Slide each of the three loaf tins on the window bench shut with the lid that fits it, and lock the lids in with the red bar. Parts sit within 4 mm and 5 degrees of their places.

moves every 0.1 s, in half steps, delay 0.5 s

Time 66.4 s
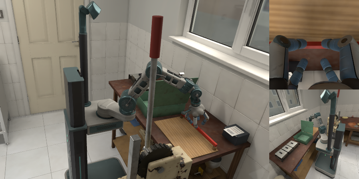C527 R619709546529595512536478591054t500464657i537500657m500537657r463500657e534619543

R504512502t500504500i496500500m500495500r504500500
Rt500504500i496500500m500495500
Rt500504500i496500500m500495500r504500500
Rt500504500i496500500m500495500r504500500
Rt500504500i496500500m500495500
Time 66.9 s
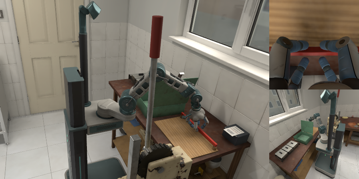C527 R622718546528595512536478591041t500470657i531500657m500530657r468500657e540622543

Rt500502500i496500500m500495500r504500500
Rt500499500i496500500m500500499r504500500
Ri501500500m500500499
Ri501500500r504500500
Rt500505498i493500497m500491497r505500498
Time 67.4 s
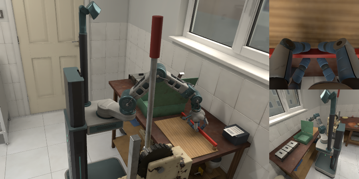C527 R622720547529595512536478591027t500476657i525500657m500522658r474500657e541623543

Rt500512495i481500491m500480491r516500492
Rt500519491i471500484m500471484r525500485
Rt500518491i471500483m500472483r526500485
R500486500r524500485
R501462502r523500486
R498434494500498500500
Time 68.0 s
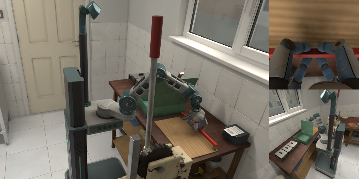C527 R622720547529595512536478591024t500477657i523500657m500520657r479500657e541623543

R489410486500498503500
R478398471496500511500
R470394460490502517500
R465398456487500522500
R463400450484500525500
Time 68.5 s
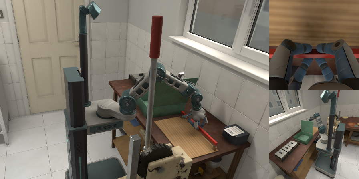C527 R622717547528595512536478591019t500479656i521500657m500518656r482500655e540622543

R465410456485500524500
R469426465493502518500
R476440471498500514500
R476442468500500513500
R471428464500500510500
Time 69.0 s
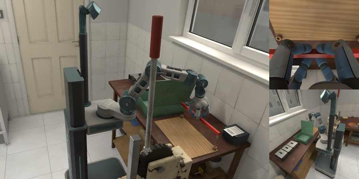C527 R615690538516599505537490592019t500479656i521500657m500517656r482500655e534618543

R463412457
R457402452500500497500
R456402451498500491500i472499483m501474484r522499487
R456408461494500479500
R458412467490500470500
